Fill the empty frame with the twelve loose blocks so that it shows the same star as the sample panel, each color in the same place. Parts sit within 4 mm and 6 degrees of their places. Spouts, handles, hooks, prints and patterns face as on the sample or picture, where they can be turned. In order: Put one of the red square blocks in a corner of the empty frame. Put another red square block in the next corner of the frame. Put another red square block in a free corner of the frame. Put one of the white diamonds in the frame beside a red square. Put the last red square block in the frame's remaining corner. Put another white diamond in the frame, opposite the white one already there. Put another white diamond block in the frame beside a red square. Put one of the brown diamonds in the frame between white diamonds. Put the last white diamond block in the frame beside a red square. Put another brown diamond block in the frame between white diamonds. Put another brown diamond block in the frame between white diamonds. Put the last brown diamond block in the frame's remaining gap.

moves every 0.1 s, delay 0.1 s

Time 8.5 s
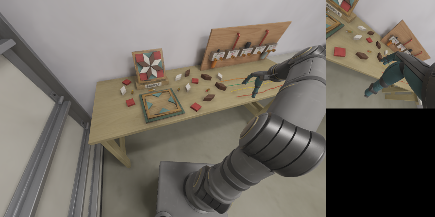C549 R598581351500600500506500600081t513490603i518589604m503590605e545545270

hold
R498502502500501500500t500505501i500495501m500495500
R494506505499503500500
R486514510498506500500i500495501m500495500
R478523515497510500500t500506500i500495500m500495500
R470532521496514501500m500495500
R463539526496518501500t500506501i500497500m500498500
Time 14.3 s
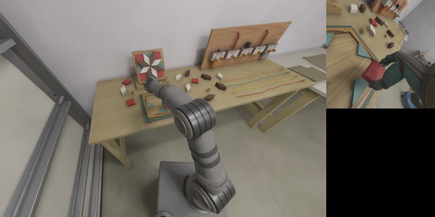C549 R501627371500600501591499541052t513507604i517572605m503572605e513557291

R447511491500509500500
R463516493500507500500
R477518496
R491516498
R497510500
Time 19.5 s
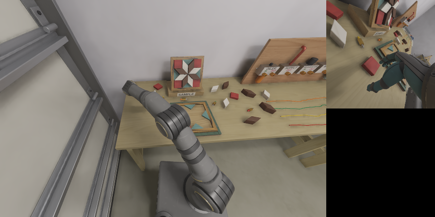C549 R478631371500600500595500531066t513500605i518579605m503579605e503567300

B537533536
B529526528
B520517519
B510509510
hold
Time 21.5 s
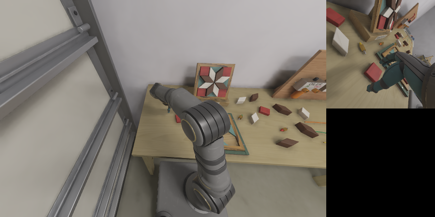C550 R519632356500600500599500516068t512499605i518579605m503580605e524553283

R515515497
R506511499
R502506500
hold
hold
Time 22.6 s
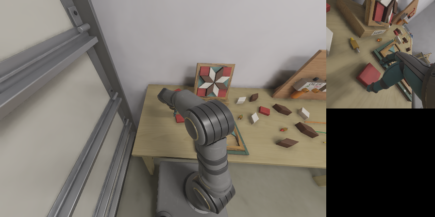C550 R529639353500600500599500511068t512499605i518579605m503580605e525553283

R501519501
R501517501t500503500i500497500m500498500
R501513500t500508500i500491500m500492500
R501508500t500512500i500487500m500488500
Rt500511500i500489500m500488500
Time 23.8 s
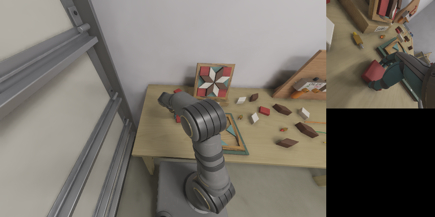C550 R529645353500600500599500510053t513506605i518571605m503572605e524555286

R530460497500506500500
R548464494500507500500
R563475492500507500500
R570486491500508500500
R568498491500507500500
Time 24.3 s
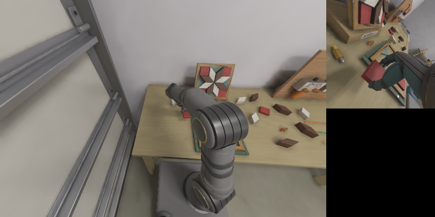C550 R541631352500600500600500503052t513506605i517571605m503571605e530550279

R562507492500507500500
R546515494500505499500
R529519497500504499500
R514517499
R505512500500501500500
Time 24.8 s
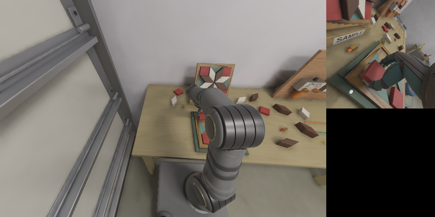C550 R564634349500600500600500494052t513506605i517571605m503571605e535549279

hold
R501503500
Rt500514499i500490500
hold
hold
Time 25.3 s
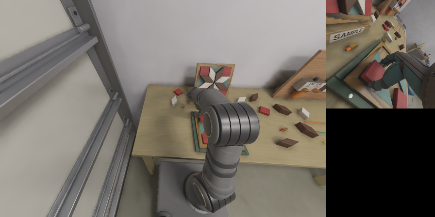C550 R565637349500600500600500493052t513506605i517571605m503571605e535550280

R500503500
R500506500500499500500
R500510500
R500511500
R499509502
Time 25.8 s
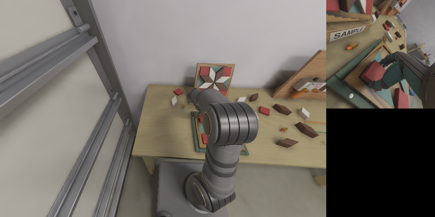C550 R565639348500600500600500494052t512506605i518571606m503571605e535550281

R499505502
R499502503
hold
R500500501
hold
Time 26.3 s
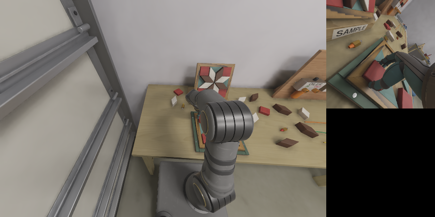C550 R564641349500600500600500494052t512506605i518571606m503571605e534551283

hold
R501501500t500507500i500495500m500498500
Rt501500500i500499500m500499500
Rt500499500i500501500m500501500
R500501500t500499500i500502500m500502500
Rt500499500i500503500m500503500
R500499500t500498500i500503500m500503500
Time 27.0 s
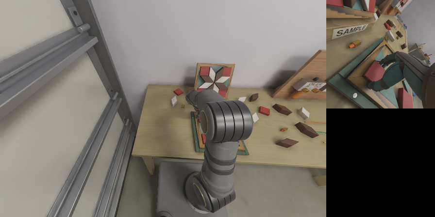C550 R565642349500600500600500494056t513504604i518573606m503573605e534551283

R500494500t500494500i500505500m500505500
R499489502500499500500t500495500i500503500m500503500
R492481507501496499500t500496500i500504500m500504500
R482478515502493499500t500499500
R468479525502490498500
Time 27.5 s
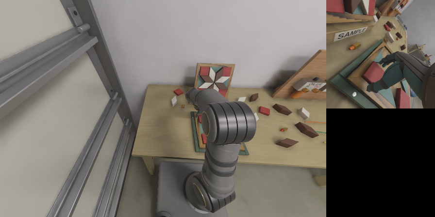C550 R563638350500600501600500496067t513499605i518578606m503578605e534551282

R457485533503487498500
R450491539503486497500
R447496543504485498500
R450498548504485498500
R455500552504485499500
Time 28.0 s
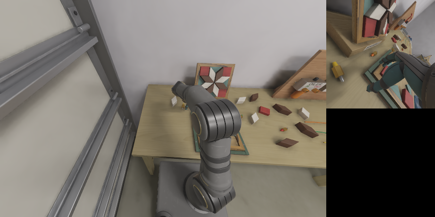C550 R545633365503600505599496514068t513499604i518579606m503579605e529553285

R463499557504485499500
R470499561505485499500
R481499565505485499500
R489499567505485499500
R497500569505485499500
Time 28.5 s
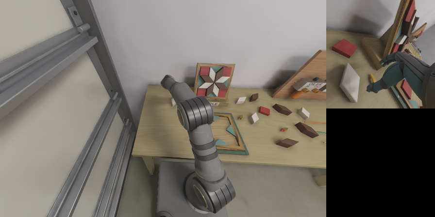C550 R532633389504599511594493534068t513499604i518579606m503579605e523563297

R501501569505485499500
R503505565505485499500
R504509557505487500500
R505514541504489500500
R504517527504492500500
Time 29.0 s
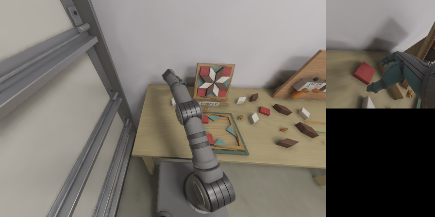C550 R531634415502599517585489552068t513499605i518579606m503580605e524582313

R504515513
R502510506
R502505502
hold
R501501500
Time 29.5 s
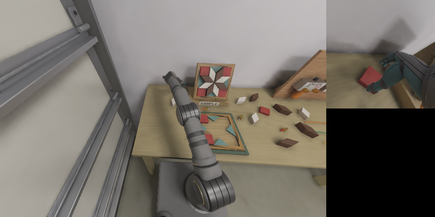C550 R532639420501598520582488556068t513499605i518579606m503580605e526589317

hold
hold
hold
R501502500
R501505499
R501511499
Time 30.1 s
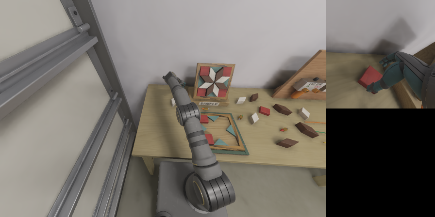C550 R532640420501598520582487556068t513499605i518579606m503580605e526589317

R501515499
R501517499
R501516499t500503500i500499500m500497500
R500512500t500508500i500493500m500492500
R500508500t500512500i500489500m500488500
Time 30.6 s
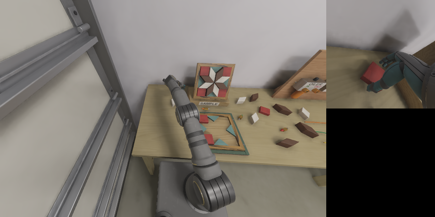C550 R532646420501598520582487556066t513500605i518579606m503578605e525590317

R500504500t500512500i500490500m500489500
Rt500500499i500500499m501500500
Rt500505500i499500500m501499500
Rt500511500i500496500m500497499
R501495500t500514500i500493500m500495499
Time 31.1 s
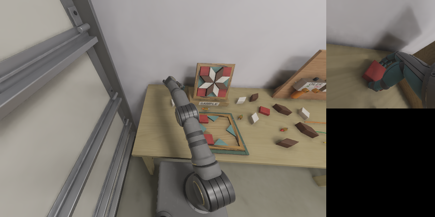C550 R532647420501598520582487556055t513506604i517573605m504572606e525591317

R501488499499499501500
R501475497498497502500t500514499i500491500m500493499
R500465492497495504500
R499460477495492506500
R497463461493490509500t501514499
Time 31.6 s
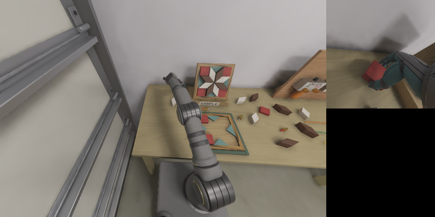C550 R532640418498598518580491559053t513507605i518572606m503572605e526587316

R494472445492487510500
R493482436491486510500
R492491432492486508500
R492496431492486507500
R496499431492487506500
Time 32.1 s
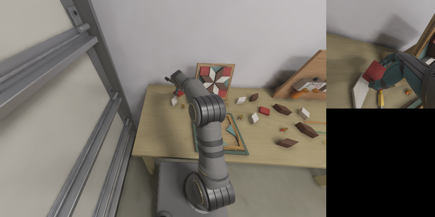C550 R528631395484598506569507572053t513507605i518572606m503572605e532562300

R503500431493487505500
R515500434494487504500
R528500440495486503500
R543499450497486502500
R555499461499486500500
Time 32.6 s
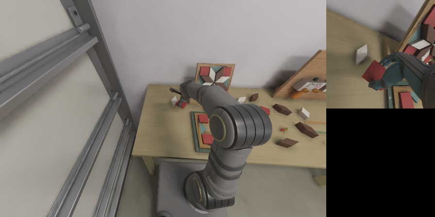C550 R532631368478597495553517583053t513507605i518572606m503572605e538549279

R563499471501486499500
R566499477502486498500
R568499481504486498500
R569499482506486497500
R569499482508486497500
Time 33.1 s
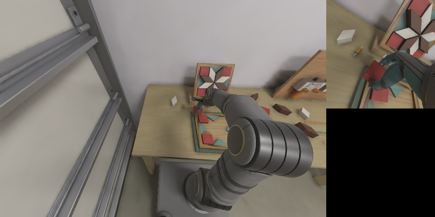C550 R557630357480598493536514592053t513507605i518572606m503572605e543546267

R569499482509486497500
R568500482511486497500
R567502483512486497500
R563506484512487497500
R556511486512488497500
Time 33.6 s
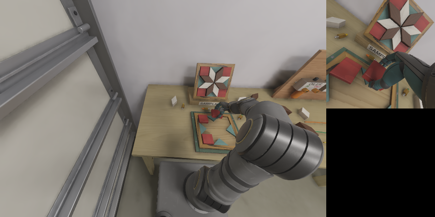C550 R585631349484599503518499598053t513507605i518572606m503572605e547547268

R540516489510491498500
R525519493507494498500
R511516497504496499500
R504512499
hold
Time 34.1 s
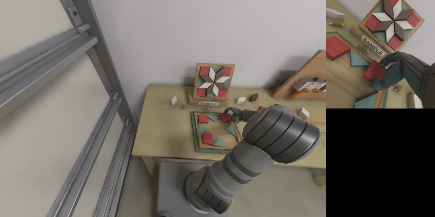C550 R598637346485598513507488599053t513507605i518572606m503572605e556550274

R500503501
R500501501
hold
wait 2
R501502500499500501500
R501505501
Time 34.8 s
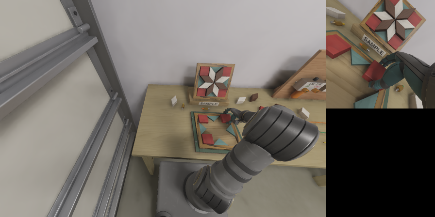C550 R598638346485598513507488599053t513507605i518572606m503572605e557550275

R501508501499499502500
R500510501
R501509501
R502506502500500500500
hold
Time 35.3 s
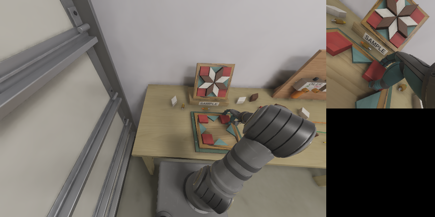C550 R599641346483598512506489599053t513507605i518572606m503572605e558551277

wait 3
R500500500t500507500i500496500m500497500
R500501500t499500500i500499500m500499500
Rt500499500i500501500m500501500
Rt500499500i500502500m500502500
Rt500499500i500503500m500503500
R500500501t500498500i500503500m500503500
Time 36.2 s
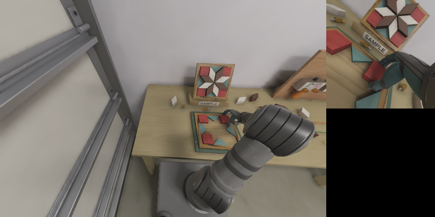C550 R599642346484598512506489599056t513504605i518573606m503573605e559552278

R500494501t500495500i500504500m500506500
R498487502499498500500t500496500m500507500
R487479504499494499500i500502500m500504500
R473476508499490498500t500502500i500498500m500496500
R454479513498485497500t500504500i500496500m500495500
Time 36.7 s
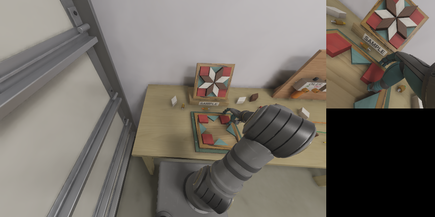C550 R598639347484598511504489599066t513500605i518578606m503580605e558551276

R441484517498482497500t500504500m500495500
R432491520498480496500t500504500i500496500m500495500
R429496521498479496500t500504500i500497500
R428498524498479496500t500504500m500499500
R430498528499479496500t500501500m500499500
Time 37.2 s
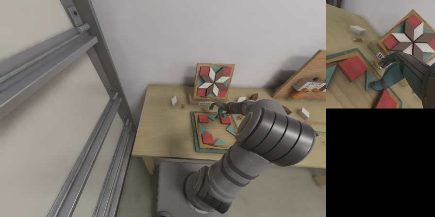C550 R576633353487599505480492598055t513505605i518573606m503572605e550548273

R432497533499479496500t500502500i500498500m500498500
R435496538500479496500t500508500i500495500m500496500
R438495543500479496500t500502500i500499500m500499500
R441494547500480496500t500498500i500501500m500501500
R444494550500480496500t500496500
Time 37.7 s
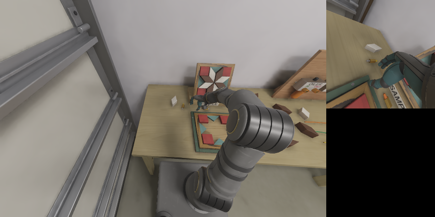C550 R548632367492600500451496587045t513511605i518569606m503570605e547550279

R446495551501480496500
R450499550501480497500
R455504545501482497500
R467512534501485498500
R479516523502490498500
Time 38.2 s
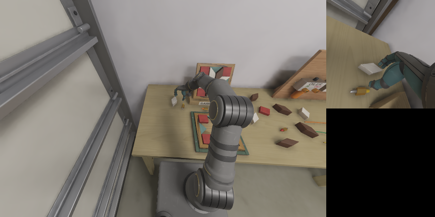C550 R527631387498600499429500570051t513508605i518571606m503571605e545559297

R490515511502494499500
R496510505
R499505501
R501502500500500500500
R501501500
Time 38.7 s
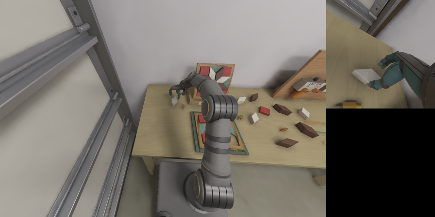C550 R521636393500600500422500563051t513508605i518571606m503571605e544566304

hold
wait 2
R501502500
R501506500
R501512500
R500516500
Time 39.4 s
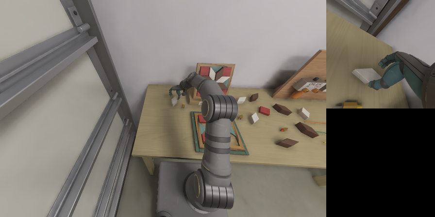C550 R521637393500600500422500563051t513508605i518571606m503571605e544566304

R500517500
R500516499t500502500i500498500m500497500
R501512499t500508500i500492500m500492500
R501508500t500512500i500489500m500488500
Rt500511500i500489500m500489500
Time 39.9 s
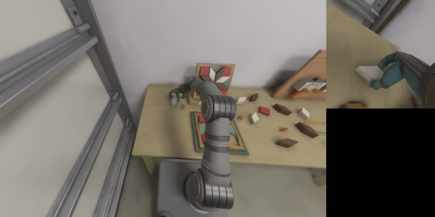C550 R521643393500600500422500563046t513510605i518568606m503568605e544568306

Rt500499500i500498500m500499500
Rt500505499i500497499m500500499
R501500500t501511498i500494499m500498499
R501495500t501515497i499491498m500496499
R501488499500499500500m500496499
R502476497500497500500t501515497i499489498m500494499
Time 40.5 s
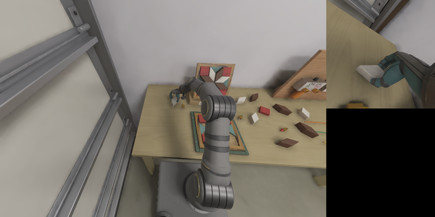C550 R521644393500600500422500563036t513515605i518563606m503563605e544568306

R504467492500495500500i500489498
R512463480500492500500
R520466465500489500500
R528475452500487500500
R533485444500486501500
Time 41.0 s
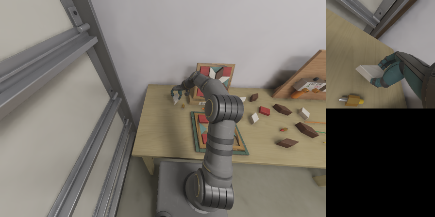C550 R524632387500600500418500557035t513515605i518562606m503563606e546562300

R537492443499485501500
R540496443499485500500
R544497447499485500500
R549497451499486500500
R554496456499486500500
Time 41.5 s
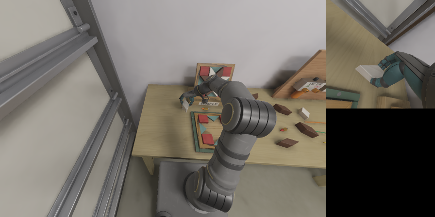C550 R539628365500600501408500539035t513515605i518562606m503563606e550553286

R558494461499485500500
R561494466499485500500
R562495470499485500500
R559501474499487500500
R553506477500488500500
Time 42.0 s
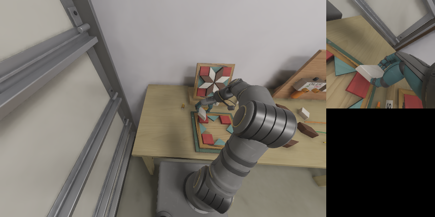C550 R561626349500600500402500520035t513515605i518562606m503563606e555552282

R538513484500491500500
R523517490500493500500
R510516496t500514497
R504511499
R501506500
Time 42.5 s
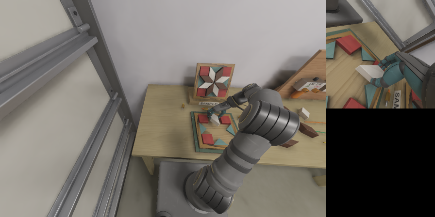C550 R576631343500600500400500507035t513515604i518562606m503563606e561555284

hold
R500501500
hold
hold
R499502501
R499505501
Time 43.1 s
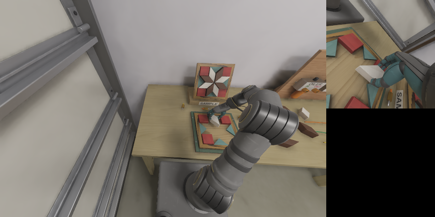C550 R576632343500600500400500507035t512514604i518562606m503563606e562556285

R499509501
R499511501
R500513500
R500513500
R500510502
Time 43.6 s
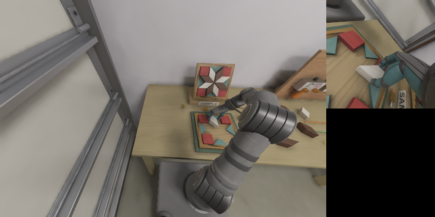C550 R576636343500600500400500507035t512514604i518562606m503563606e562556286

R499506503
hold
hold
R500500501
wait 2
Rt500508499i500495499m500497499
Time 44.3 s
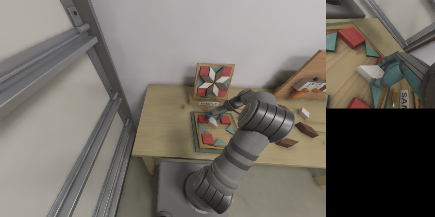C550 R576639344500600500400500507036t512514604i518562606m503563606e563557287

R500501500t500501500i500499500m500499500
Rt500499500i500501500m500501500
Rt500499500i500502500m500502500
Rt500498500i500503500m500503500
Rt500498500i500503500m500503500
R500496500t500495500i500508500m500508500
R500492500t500497500i500506500
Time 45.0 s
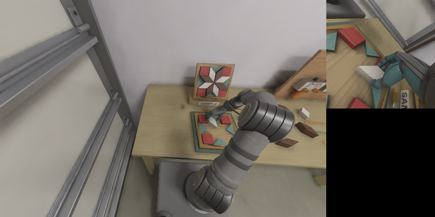C550 R576639344500600500400500507041t512511605i518565606m503565605e563557287

R500484501i500503500
R500479501m500501500
R500479501m500499500
R500483500
R501489500
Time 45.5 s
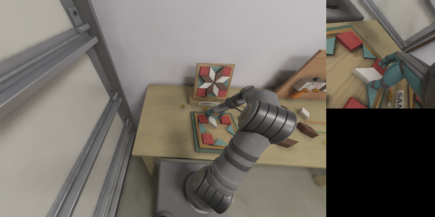C550 R576633344500600500400500507050t512508604i518570606m503572606e562556286

R501494500
hold
hold
hold
B500498500
B500493500
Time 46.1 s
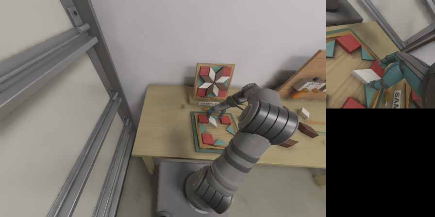C550 R576630344500600500400500507050t512508604i518570606m503571606e561556285

B499484500
B499475500
B498466500
B498458500
B498450500
